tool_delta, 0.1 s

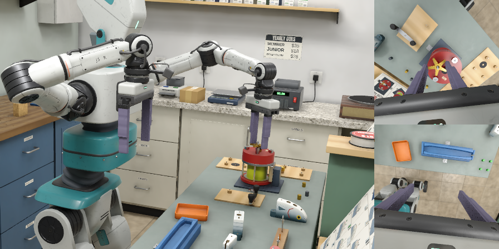R -119 383 1359, 0 100 0, -33 0 -94, 128. L 282 490 1807, 0 100 0, -54 0 84, 50. Base. Camera 654, 1 23 97, 100 -5 0

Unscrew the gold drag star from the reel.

R500500500 L498500500500500445494 B500500500
